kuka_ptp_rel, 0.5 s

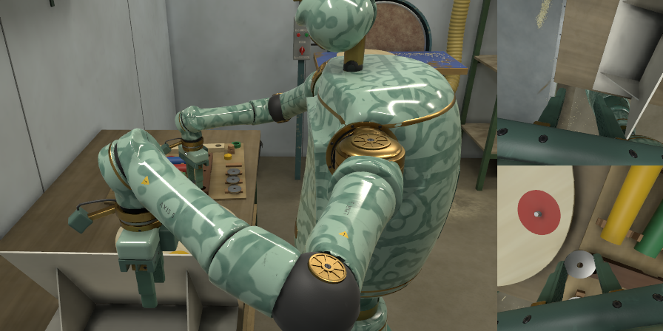R joints 41 53 -42 95 98 -113 26, 455 -370 71, 1 0 -100, 62 -78 0, 42. L joints 93 75 -73 117 144 -131 90, 380 371 297, -1 1 -100, 1 -100 -1, 44. Torso joints 391. Base. Camera 194 898 769, 6 -89 -45, -100 -6 -2

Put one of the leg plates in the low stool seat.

R: PTP_REL {A1 5.37, A2 -12.75, A3 -4.23, A4 -5.73, A5 -3.56, A6 -4.51, A7 5.92}
R: GRIP(31.4)
L: PTP_REL {A1 -0.04, A2 -0.02, A3 -0.01, A4 0.07, A5 -0.07, A6 0.06, A7 0.05}
